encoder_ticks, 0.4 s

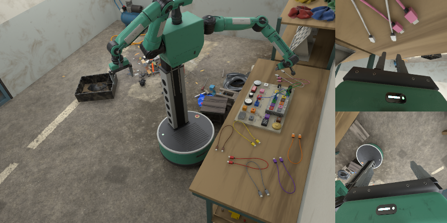R joints 153 -10 103 123 32 64 89, 262 -537 510, 0 0 -100, 0 -100 0, 110. L joints 74 66 -114 60 89 -91 -21, 404 715 79, -63 17 -76, -27 -96 1, 30. Torso joints 773. Base. Camera 1621 -906 1471, -66 31 -68, 52 85 -12
3786,1933,3214,3452,2415,2778,3057,110,2887,2800,754,2731,3065,1008,1814,30,773,0,0,2048

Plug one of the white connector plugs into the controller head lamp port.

3788,1932,3213,3452,2414,2779,3056,110,2857,2752,735,2690,3037,1003,1796,30,773,0,0,2048
